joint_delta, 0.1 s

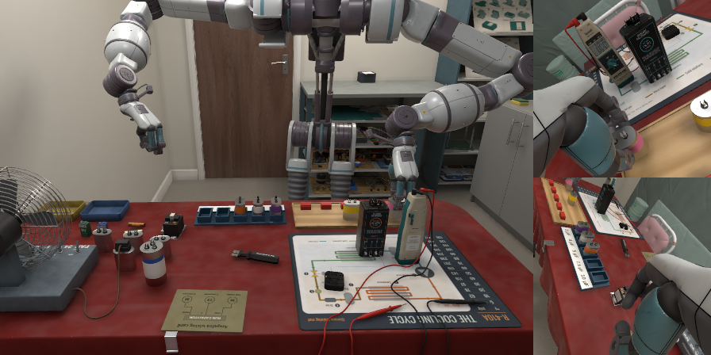R joints 59 103 -84 115 128 -34 -74, 374 -527 195, 1 -1 -100, 57 82 0, 10, tips 24 37 133, 26 80 136, 8 54 93. L joints 17 69 -60 140 -3 -75 91, 343 262 74, -1 0 -100, -98 -22 1, 25, tips 21 -34 153, 34 -80 154, 9 -80 154. Torso joints 554. Base. Camera 1438 65 600, -90 -18 -39, -19 98 -1

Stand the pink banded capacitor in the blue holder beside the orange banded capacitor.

Rt500500500i500500500m500500499 L556511520517577487465485t504466488i497518494m499515494 B500500500
